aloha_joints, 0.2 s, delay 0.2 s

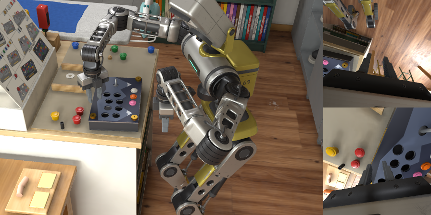R joints 98 29 -92 90 -83 92 133, 474 -107 955, -1 0 -100, -95 -30 1, 30. L joints 103 56 -77 136 -67 101 -113, 279 179 1017, 0 0 -100, 29 96 0, 34. Torso joints 364. Base. Camera 677 1253 2071, -26 -72 -65, -95 31 4
[1.803, 0.971, -1.346, 2.375, -1.176, 1.756, -1.976, 0.31, 1.704, 0.508, -1.608, 1.568, -1.445, 1.600, 2.330, 0.27, 0.364, 0.000, 0.000, 0.000]

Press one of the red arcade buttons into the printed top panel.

[1.803, 0.971, -1.346, 2.375, -1.175, 1.756, -1.976, 0.31, 1.651, 0.424, -1.628, 1.268, -1.492, 1.569, 2.110, 0.27, 0.364, 0.000, 0.000, 0.000]
